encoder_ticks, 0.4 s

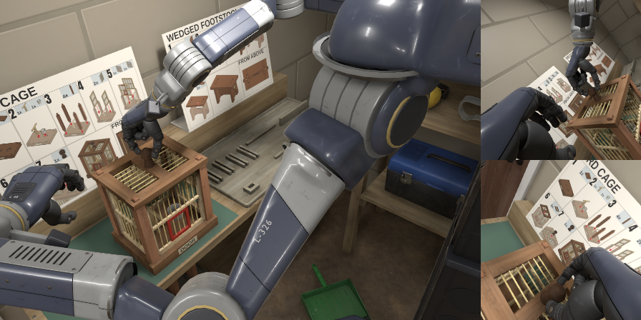R joints -7 88 -102 69 54 -63 74, 550 147 266, 4 0 -100, 96 27 4, 14, tips 18 27 124, 15 69 125, 7 45 70, -10 42 62, -22 41 56. L joints 67 56 -53 58 114 -90 -82, 518 356 307, 25 -51 -82, -36 73 -57, 34, tips 15 -22 124, 21 -71 126, 4 -71 126, -13 -72 122, -28 -74 109. Torso joints 755. Base. Camera -2 604 751, 44 -66 -61, -85 -52 -5
1963,3053,890,2830,2659,1334,2890,14,18,27,124,15,69,125,7,45,70,-10,42,62,-22,41,56,2813,2690,1447,2709,3343,1021,1113,34,15,-22,124,21,-71,126,4,-71,126,-13,-72,122,-28,-74,109,755,0,0,2048

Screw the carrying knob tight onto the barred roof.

1963,3053,890,2830,2660,1333,2890,12,-2,31,124,32,65,125,7,45,69,-10,42,63,-22,41,55,2813,2690,1447,2708,3343,1021,1113,35,15,-22,124,21,-71,126,4,-72,126,-13,-72,122,-28,-74,109,755,0,0,2048
